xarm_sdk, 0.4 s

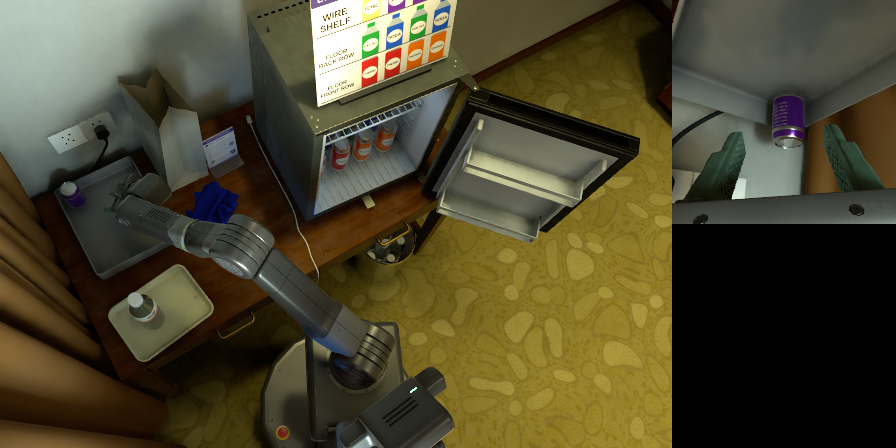R 508 634 909, 29 60 -75, -93 36 -7, 62. Base. Camera -166 204 2343, 38 -10 -92, -6 -99 9
arm.set_servo_cartesian([508.4, 633.8, 908.7, -174.4, 41.2, -107.4])
arm.set_gripper_position(480)
base.move(0.0, 0.0, 0.0)

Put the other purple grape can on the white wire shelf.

arm.set_servo_cartesian([540.9, 724.5, 885.3, -179.7, 44.8, -115.5])
